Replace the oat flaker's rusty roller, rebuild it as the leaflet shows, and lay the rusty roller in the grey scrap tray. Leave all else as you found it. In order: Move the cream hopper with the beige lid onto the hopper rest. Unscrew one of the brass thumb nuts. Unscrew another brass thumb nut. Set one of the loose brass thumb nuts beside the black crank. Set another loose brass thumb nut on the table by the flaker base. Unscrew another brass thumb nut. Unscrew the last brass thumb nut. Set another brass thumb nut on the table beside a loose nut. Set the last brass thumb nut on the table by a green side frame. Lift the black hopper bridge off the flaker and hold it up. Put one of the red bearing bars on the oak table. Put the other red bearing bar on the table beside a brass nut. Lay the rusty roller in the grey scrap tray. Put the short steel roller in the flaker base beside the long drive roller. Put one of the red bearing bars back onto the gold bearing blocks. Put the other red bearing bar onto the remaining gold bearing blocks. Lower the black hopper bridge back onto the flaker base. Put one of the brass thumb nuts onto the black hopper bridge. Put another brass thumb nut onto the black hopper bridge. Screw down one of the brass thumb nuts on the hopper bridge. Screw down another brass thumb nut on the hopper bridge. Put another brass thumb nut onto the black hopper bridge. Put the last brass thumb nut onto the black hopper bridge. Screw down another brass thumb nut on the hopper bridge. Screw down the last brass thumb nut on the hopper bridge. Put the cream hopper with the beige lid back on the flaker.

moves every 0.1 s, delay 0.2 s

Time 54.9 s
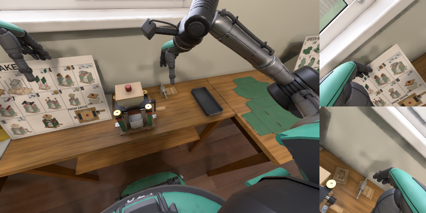C552 R508562341500600501471499596096t515488623i521606624m504606625r487607622l472604602e593547303 L408548323499600500529500404096t515512623i521394624m504394625r488393622l472396602e378543238 E484545

hold
R500496499 L500496499
R500489499e495500499 L500489499e504498503
R500480499501500500500e492497497 L501480499501500500500e507493504
R501474499e491492496 L501473499e509487504
R501474498e491489496 L500473498e508485505
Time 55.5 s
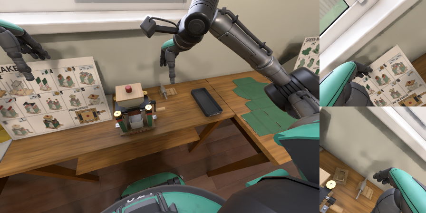C551 R507561341500600501471499596096t515488623i521606624m504606625r487607622l472604602e592549304 L408547324500600500529500404096t515512623i521394624m504394625r488393622l472396602e379546239 E484545

R500477500e493487496 L500477499e507485503
R500480501e494487496 L500480501e507485502
R499481501e493489496 L500481502e507485503
R500484501499500500500e494491495 L500484501e507487502
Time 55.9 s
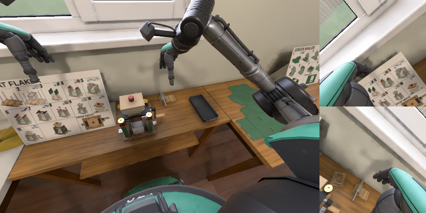C549 R506561346500600502471498596096t515488623i521606624m504606625r487607622l472604602e586555307 L407547328500600500529501404096t515512623i521394624m504394625r488393622l472396602e381550245 E484545

R500491500e495495494 L500491500499500500500e506492500
R500498500e496501496 L500499500e505499500
hold
L500501501
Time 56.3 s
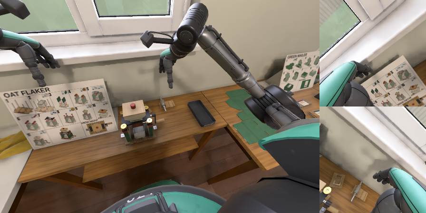C548 R505564348499600501471499596096t515488623i521606624m504606625r487607622l472604602e583561307 L406551330500600499529500404096t515512623i521394624m504394625r488393622l472396602e383554248 E484545

hold
hold
hold
Ri501500500r500492501l500499501
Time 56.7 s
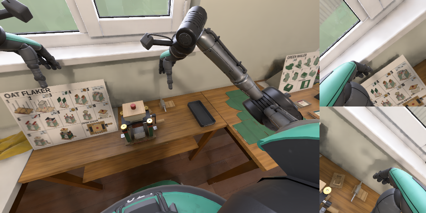C548 R505564348500600501471499596096t515488623i521606624m504606625r487607622l472604602e583561307 L406551330500600499529499404096t515512623i521394624m504394625r488393622l472396602e383554248 E484545

Ri502500500m501500500r500462496l502480507
Rm502500500r502437471l505448498
Ri502500500m502500500r502446450l507437471
Rr502473451l505458452
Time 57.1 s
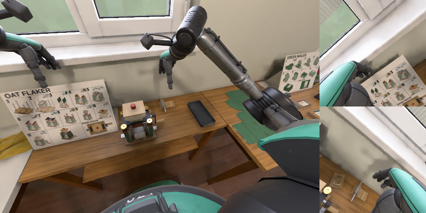C548 R505564348500600501471499596096t515488623i523605624m505606625r487567616l474581609e583561307 L406551330500600499529500404096t515512623i521394624m504394625r488393622l472396602e383554248 E484545

Rr501495472
Rl500500482
hold
Rr500500499l501500498
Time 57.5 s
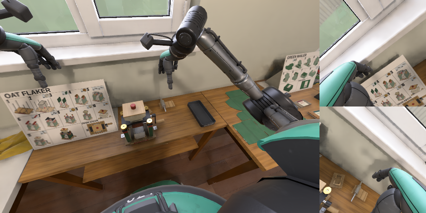C548 R505564348500600501471499596096t515488623i524605624m506606625r490540568l478538563e583561307 L406551330500600499529500404096t515512623i521394624m504394625r488393622l472396602e383554248 E484545

Li501500500r500508501l500501501
Rl500501499 Li502500500m501500500r500538496l502520507
Li502500500m502500500r502563471l505552499
Lr502554450l507563471
Lr502527451l505542452
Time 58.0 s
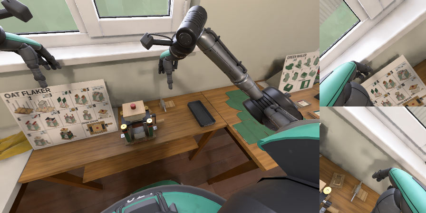C548 R505564348500600501471499596096t515488623i524605624m506606625r490540566l479539560e583561307 L406551330500600499529500404096t515512623i522395624m504394625r487406623l472400605e383554248 E484545

Li501500500r501505473
Ll500500484
Lr501500498l501500498
R504500498500498500500 L501501496500501500500r500500498l501500498
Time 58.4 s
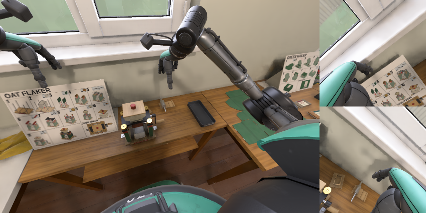C548 R505564348500600501471499596096t515488623i524605624m506606625r490540566l478539560e583561307 L406551330500600499529500404096t515512623i524395624m506394625r490460568l478461563e383554248 E484545

R510500496500496500500 L502505489500504500500
R521500493500492500500 L504511477500508500500
R534500488500487500500 L507518464500513499500
R543500485500484500500 L509523455501516499500l500500499
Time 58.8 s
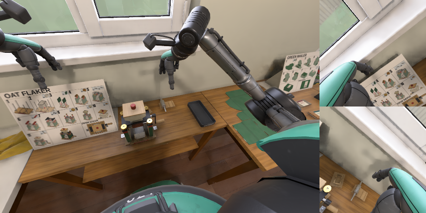C548 R507564347500600501469499595096t515488623i524605624m506606625r490540566l478539560e586561305 L406552328499600499526500404096t515512623i524395624m506394625r490460566l479462561e383555246 E484545

R546500483499483500500 L509524452501517499500
R539500486499485500500 L508520458500515499500
R527499490500489500500 L505514470499511499500
R514500496500494500500 L502509484499506500500
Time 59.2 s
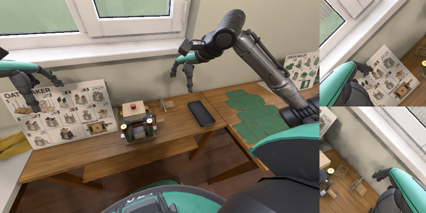C548 R523565342500600500449500586096t515488623i524605624m506606625r490540566l478539560e605557291 L410561312500600501505501400096t515512623i524395624m506394625r490460566l479461560e377558224 E484545

R505500500499497500500
L500501500
hold
hold
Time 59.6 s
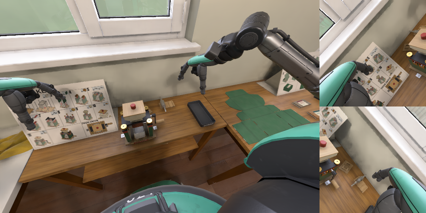C548 R531565340500600500440500580096t515488623i524605624m506606625r490540566l478539560e614550282 L411565304499600501495501400096t515512623i524395624m506394625r490460566l479461560e375554212 E484545

hold
R500500499
R500500499 L500499499
hold
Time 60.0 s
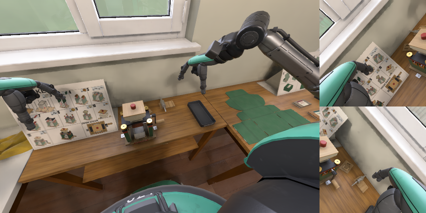C548 R531565340500600500440500580096t515488623i524605624m506606625r490540566l478539560e614550282 L411565304500600500495500400096t515512623i524395624m506394625r490460566l479461560e375554212 E484545

hold
hold
B502500500
B508501498
B513501497
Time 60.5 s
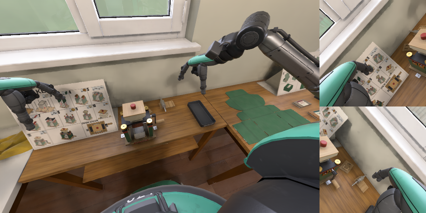C548 R531565339500600500440500580096t515488623i524605624m506606625r490540566l478539560e614549282 L412565303500600500495500400096t515512623i524395624m506394625r490460566l479461560e375554212 E484545

B512501498
hold
hold
R502497494
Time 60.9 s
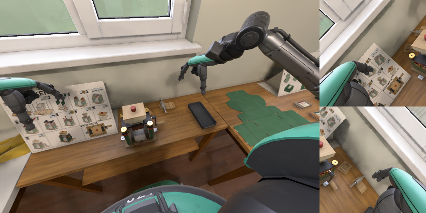C548 R531565339500600500440500580096t515488623i524605624m506606625r490540566l478539560e615549281 L412565303500600500495500400096t515512623i524395624m506394625r490460566l479461560e375554211 E484545

hold
hold
hold
L499501502
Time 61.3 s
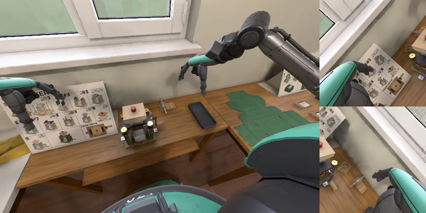C548 R531564340500600500440500580096t515488623i524605624m506606625r490540566l478539560e614549283 L411564303500600500495500400096t515512623i524395624m506394625r490460566l479461560e375554213 E484545

hold
hold
hold
hold
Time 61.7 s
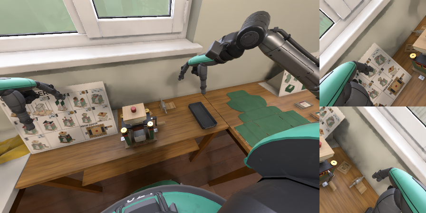C548 R531565339500600500440500580096t515488623i524605624m506606625r490540566l478539560e614549281 L411565303500600500495500400096t515512623i524395624m506394625r490460566l479461560e375554211 E484545

E512495
E534486
E558476
E565473
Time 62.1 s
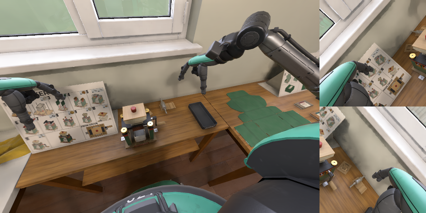C548 R532565339500600500441500580096t515488623i524605624m506606625r490540566l478539560e615549281 L412565304500600500494500400096t515512623i524395624m506394625r490460566l479461560e375554212 E484545

E551479
hold
hold
hold
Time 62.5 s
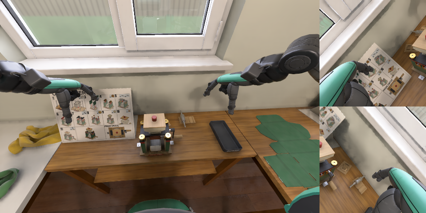C542 R557567327500600500461500592096t515488623i524605624m506606625r490540566l478539560e623551251 L432567321500600500471500404096t515512623i524395624m506394625r490460566l479461560e374556241 E498539

hold
hold
hold
R497506499500496500500t500502500i500496501m500498500 L507499500500499500500t500498501i500502501m500502500
R494513497500492500500t500507501i500490501m500493500 L515499501500498501500t500497501i500504501
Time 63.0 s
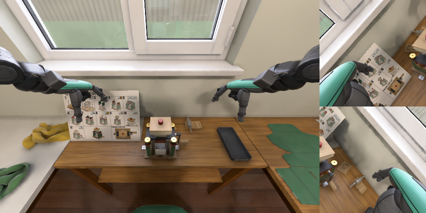C541 R561567325500600500465500594096t515488623i524605624m506606625r490540566l478539560e624552246 L436567324500600500467500406096t515512623i524395624m506394625r490460566l479461560e375557246 E500538

R491521495500487500500t500511501i500486501m500488500 L529500501499496502500t500489503i499508502m500506501r500499498l500499498
R489527494500483500500t500514501i500488500m500488500 L541500502499494502500t500497501i500501500m500501500r500499500l500499500
R488530494500481500500t500512500i500489500m500488500 L550500502499494502500t500501500
R487530494500481501500t500511500i500489500m500488500 L553501502499493503500i500496499r500500501
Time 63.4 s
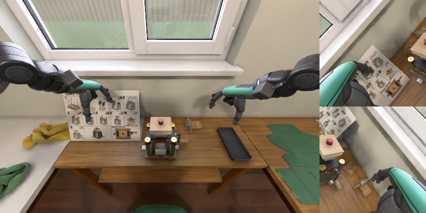C541 R558574323500600500452500588083t515497624i524593626m506597625r490540566l478539560e625552244 L444567324498600499471499404092t515506625i524400626m506398626r490460565l479461559e378559253 E500538

R487530494500481501500t500513500i500489500m500488500 L554502502499492503500e539497552
R487529494500482500500t500513500i500489500m500488500 L554503502499493503500e535484546
R489524494500485500500t500511500i500488500m500488500 L552505501499493503500e533476541
R492517496501490501500t500510500i500494500m500488500 L552508501499493502500e534474536
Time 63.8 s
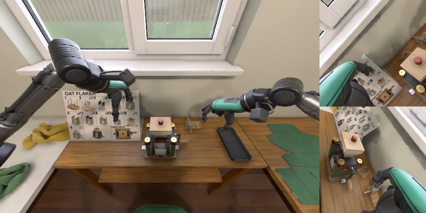C541 R552587320500600500429500571054t515512624i524579626m506582625r490540566l478539560e624557242 L466568325495600497482496402096t515509624i524397625m506396625r490459566l478460560e393563276 E500538

R496509498500495501500t500508500i500494500m500495500 L551512502499492502500e537473532
R498502499500498500500t500503500m500495500 L549516501499492502500e538473527
Rt500503500 L540524501499493502500e533477520
R500499500t500507499i499495499m500494499r500501499l501500499 L529529501500494502500e524485513
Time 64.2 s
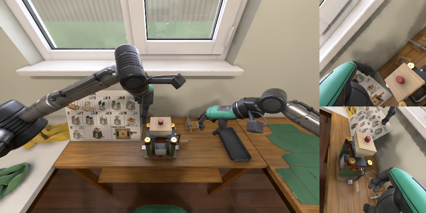C541 R549593319500600500421500561031t515524624i524570626m506571625r490540566l478539560e622561242 L488572326491599494494494400096t515509624i524397625m506396625r490459566l478460560e409552292 E500538

Rt500501500i500499500m500499500l501500500 L515525500e513492506
L504517500e503496501
Rt500498500
Ri500501500r500500501 L499502499
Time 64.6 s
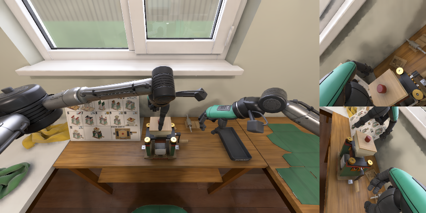C541 R549593319500600500421500561024t515527624i524566625m506567625r490540566l479539559e622561242 L498582327489599493501494400096t515509624i524397625m506396625r490459566l478460560e419544298 E500538

L500500499
hold
L500500500499500500500
hold
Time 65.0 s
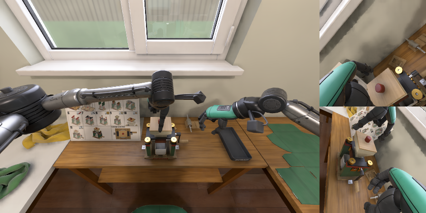C541 R549593319500600500421500561027t515526624i524568626m506568625r490540566l479539560e622561243 L498584327489599494501494400096t515509624i524397625m506396625r490459566l478460560e419544298 E500538

hold
R500500501
hold
hold
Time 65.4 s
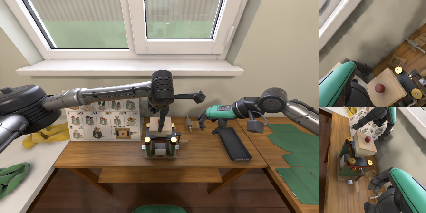C541 R549593319500600500421500561027t515526624i524568626m506568625r490540566l479539560e622561243 L498584327490599493501493400096t515509624i524397625m506396625r490459566l478460560e419544298 E500538

hold
L500507501
L501515502
L500521501
L500522501
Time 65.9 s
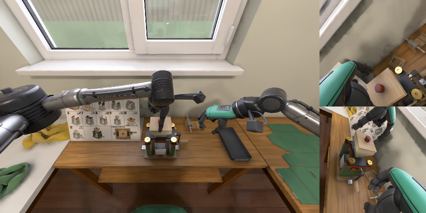C541 R549593319500600500421500561027t515526624i524568626m506568625r490540566l479539560e622561243 L498585327489599493501493400096t515509624i524397625m506396625r490459566l478460560e419545298 E500538

L500520500
L500516500
L500509500
hold
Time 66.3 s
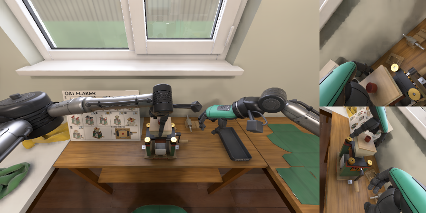C541 R549593319500600500421500561027t515526624i524568626m506568625r490540566l479539560e622561243 L498594327489599493501493400096t515509624i524397625m506396625r490459566l478460560e419549297 E500538

hold
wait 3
L500499501
hold
hold
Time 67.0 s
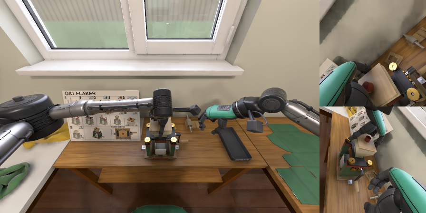C541 R549593319500600500421500561027t515526624i524568626m506568625r490540566l479539560e622561243 L498596327489599493501493400096t515509624i524397625m506396625r490459566l478460560e419550297 E500538

hold
Lt500494501i500507501m500505500
hold
Lt500495500m500505500
Lt500497500i500503500m500505500
Lt500497500i500503500m500505500
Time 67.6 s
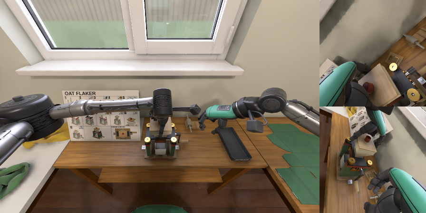C541 R549593319500600500421500561027t515526624i524568626m506568625r490540566l479539560e622561243 L498596328489599493501493400089t515505625i523402626m506400625r490459566l478460560e419550297 E500538

Lt500496500m500505500
Li500503500m500505500
Lt500497500m500505500
Lt500497500i500503500m500505500
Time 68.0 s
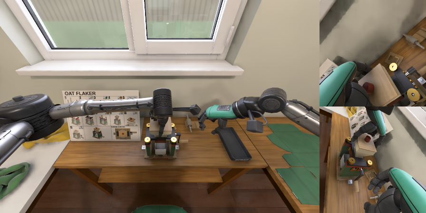C541 R549593319500600500421500561027t515526624i524568626m506568625r490540566l479539560e622561243 L498596328489599493501493400080t515501625i523406626m506406625r490459566l478460560e419550297 E500538

Lt499500500i500498500m501500500
Lt500492500i500502500m500503500r500500499l500500499
Lt500484500i500506500m500508499r500500497l500500497
Lt501478500i500510501m500512499l501500497
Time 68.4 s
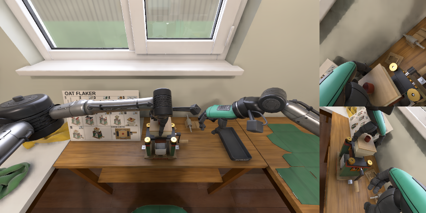C541 R549593319500600500421500561027t515526624i524568626m506568625r490540566l479539560e622561243 L498596328489599493501493400075t516499625i523408626m506409625r490459566l478460560e419550297 E500538

Lr500500497
L500496500t501479499i499512500m500514499r500500497l501499498
L500489500l501500498
L500482500i499511500r500500497l500500498e500489502
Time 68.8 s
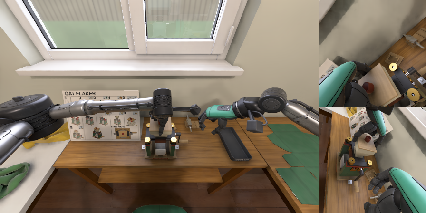C541 R549593319500600500421500561027t515526624i524568626m506568625r490540566l479539560e622561243 L498596328489599493501493400072t515495625i524408626m506409625r490460563l479460557e419550297 E500538

L500476499t501478499l500500498
L502473504500504500500r500499497l500500498
L506474513500512500500
L509481523500518500500r500499498l500499498
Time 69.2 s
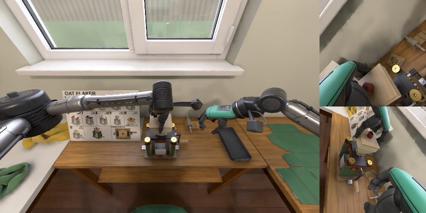C541 R549593319500600500421500561027t515526624i524568626m506568625r490540566l479539560e622561243 L498589327490599493501493400071t516496625i523410626m506410625r490460560l479460554e419547298 E500538

L512492530500520500500
L513502533501520500500
L514509533501520500500r499499499l500499499
L513514532500520499500
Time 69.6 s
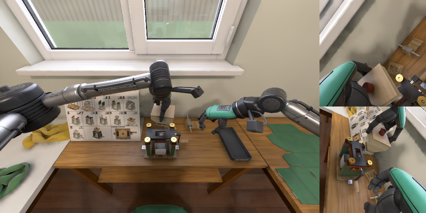C541 R549593319500600500421500561027t515526624i524568626m506568625r490540566l479539560e622561243 L502582336488599495478492403071t516496625i523410626m506410625r490459557l478459552e419543298 E500538

L512517530500520499500e507506501
L511520529501520499500e507506501
L510524527501520499500
L510528524501521499500
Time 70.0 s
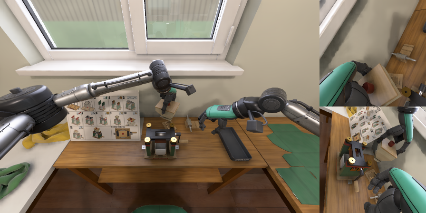C541 R549593319500600500421500561027t515526624i524568626m506568625r490540566l479539560e622561243 L507587350487599498451492413071t516496625i523410626m506410625r490458556l478458551e423546299 E500538

L509529522501521499500
L507531518501520500500
L506533514501520500500
L504535510500520499500
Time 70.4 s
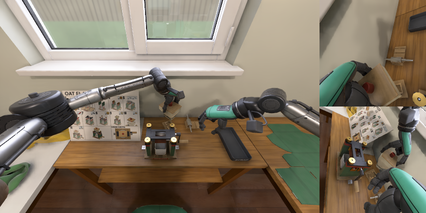C541 R549593319500600500421500561027t515526624i524568626m506568625r490540566l479539560e622561243 L511598361487599502427492432071t516496625i523410626m506410625r490458556l478458551e428550300 E500538

L503537506500520499500
L501534504501516500500
L500526501
L500515500
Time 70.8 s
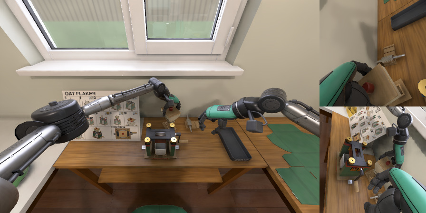C541 R549593319500600500421500561027t515526624i524568626m506568625r490540566l479539560e622561243 L513615366489599506409493459071t516496625i523410626m506410625r490458556l478458551e435559299 E500538

L500506499500500500500
hold
hold
hold
